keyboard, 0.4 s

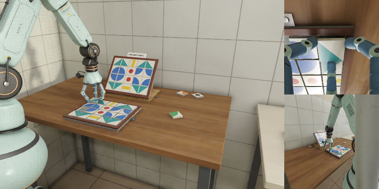R -254 437 1050, 0 100 0, 81 0 58, 51, tips 0 -36 147, 29 17 146, -27 16 147. Base. Camera 471, 0 37 93, 100 1 0

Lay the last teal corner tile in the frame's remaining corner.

> d2 x15
